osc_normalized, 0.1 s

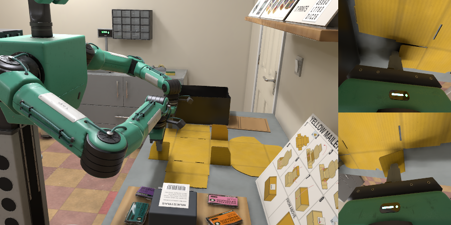R 481 36 47, 0 34 -94, 1 -94 -34, 0. L 481 343 12, -1 0 -100, 1 -100 0, 0. Base. Camera 672 -1046 565, -13 94 -32, 99 15 2

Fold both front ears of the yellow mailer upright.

[0.000, 0.034, -0.072, 0.000, 0.000, 0.000, 1.00, 0.000, -0.002, 0.000, 0.000, 0.000, 0.000, 1.00, 0.000, 0.000, 0.000]
